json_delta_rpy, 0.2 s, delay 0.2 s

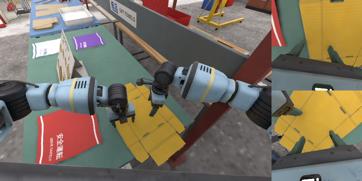R 488 -54 897, -2 17 -99, 100 4 -1, 83. L 421 76 847, 3 -3 -100, 33 -94 4, 80. Base. Camera 143 4 1396, 66 3 -75, 5 -100 0

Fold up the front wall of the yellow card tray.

{"right": {"position": {"x": 7.5, "y": 6.5, "z": -11.8}, "rotation": {"roll": 0.8, "pitch": -0.4, "yaw": 6.7}}, "left": {"position": {"x": 0.6, "y": 3.6, "z": -5.5}, "rotation": {"roll": 0.0, "pitch": 0.4, "yaw": 4.0}}}
